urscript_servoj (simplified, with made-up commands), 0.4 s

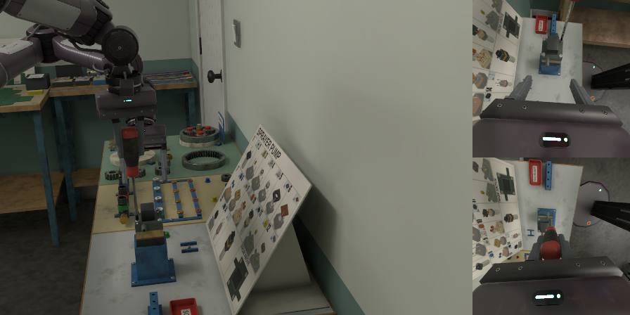R joints 141 3 -119 94 -60 49 79, 439 31 299, 0 0 -100, -98 -21 0, 29. L joints 117 65 -119 115 -51 29 61, 453 159 187, 3 -57 -82, -100 -6 1, 78. Torso joints 727. Base. Camera 539 -1042 646, 10 94 -33, 99 -11 -3
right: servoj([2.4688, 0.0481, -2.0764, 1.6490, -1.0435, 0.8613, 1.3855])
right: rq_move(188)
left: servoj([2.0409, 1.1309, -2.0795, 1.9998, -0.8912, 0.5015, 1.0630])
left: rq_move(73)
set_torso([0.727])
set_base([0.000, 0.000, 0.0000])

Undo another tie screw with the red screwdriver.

right: servoj([2.5789, -0.0023, -2.2131, 1.6955, -0.7938, 0.9232, 0.5687])
right: rq_move(255)
left: servoj([2.0396, 1.1291, -2.0800, 1.9969, -0.8902, 0.5021, 1.0621])
set_base([0.000, 0.000, 0.0003])
